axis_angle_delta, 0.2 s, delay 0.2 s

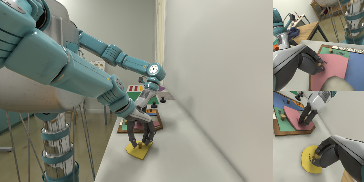R 378 -269 30, 0 -1 -100, 93 37 -1, 24, tips 14 27 125, 21 66 125, 4 66 125. L 407 -106 40, 1 15 -99, 66 74 12, 8, tips 15 -34 124, 21 -57 125, 4 -57 125. Base. Camera 308 -751 319, 12 97 -22, 99 -13 -1

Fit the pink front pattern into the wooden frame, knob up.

right position: 0.0 0.0 -0.6; rotation: -0.24 -0.08 -0.97 0.2; gripper: 2.5; thumb: 0.0 0.0 0.0; index: 0.0 0.0 0.0; middle: 0.0 0.1 0.0
left position: 0.1 -0.1 -0.4; rotation: 0.73 -0.68 0.05 0.3; gripper: 0.0; thumb: 0.0 -0.4 -0.1; index: 0.0 0.2 -0.1; middle: 0.0 0.2 -0.1
base: 0.0 0.0 0.0
